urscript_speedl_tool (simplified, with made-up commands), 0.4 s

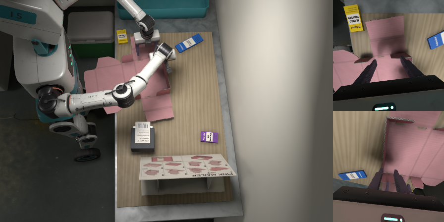R 24 1500 836, -6 95 30, -98 0 -21, 40. L -51 1519 912, -2 100 -1, 98 2 21, 88. Base. Camera 1616, 4 94 35, 100 -4 0

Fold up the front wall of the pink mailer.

right: speedl(in_tool([0.018, -0.054, 0.077, 0.00, 0.00, 0.00]), a=5)
right: rq_move(255)
left: speedl(in_tool([0.000, 0.000, 0.000, 0.00, 0.00, 0.00]), a=5)
left: rq_move(79)
set_base([0.000, 0.000, 0.000])
